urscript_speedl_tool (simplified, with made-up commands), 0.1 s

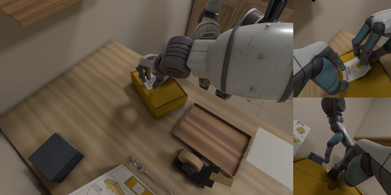R 77 495 464, -69 61 -38, -56 -79 -24, 0, tips 22 48 153, 30 64 154, 6 66 154. L 17 485 401, -5 100 0, 61 3 -79, 31, tips 21 -32 153, 30 -83 154, 6 -84 155. Base. Camera 1381, 0 84 55, 100 0 0

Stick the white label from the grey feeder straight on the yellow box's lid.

right: speedl(in_tool([0.000, 0.000, 0.000, 0.00, 0.00, 0.00]), a=5)
right: rq_move(255)
right: set_thumb([0.000, 0.000, 0.000])
right: set_index([0.000, 0.000, 0.000])
right: set_middle([0.000, 0.000, 0.000])
left: speedl(in_tool([0.011, -0.066, 0.047, 0.00, 0.00, 0.00]), a=5)
left: rq_move(189)
left: set_thumb([0.000, 0.000, 0.000])
left: set_index([0.000, 0.000, 0.000])
left: set_middle([0.000, 0.000, 0.000])
set_base([0.000, 0.000, 0.00])
